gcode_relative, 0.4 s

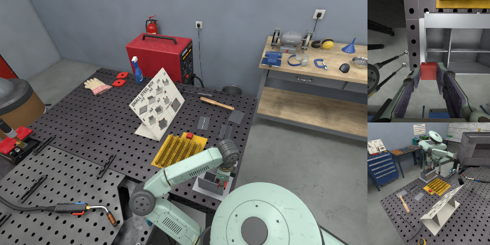R 363 -222 134, 0 0 -100, 34 -94 0, 35. Base. Camera 157 178 1001, 50 -47 -72, -73 -68 -7

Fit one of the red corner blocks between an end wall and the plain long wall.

G91 G1 X0.2 Y-0.1 Z-4.0 A0.0 B0.0 C0.0 S0.0
